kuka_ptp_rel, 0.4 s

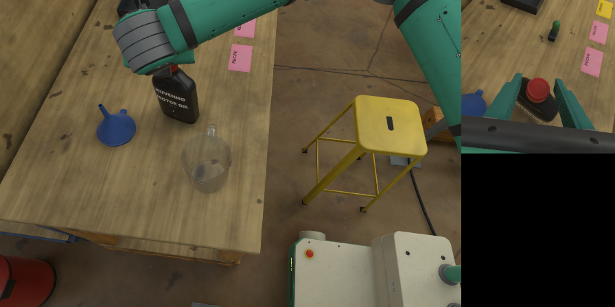R joints 67 108 -100 100 67 -90 -71, 653 -390 1087, 17 -64 -75, -97 -26 0, 56. Camera 457 83 1577, 3 -44 -90, -99 -12 3

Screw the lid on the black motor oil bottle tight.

PTP_REL {A1 13.84, A2 -0.74, A3 3.19, A4 9.27, A5 -3.02, A6 24.18, A7 -29.81}
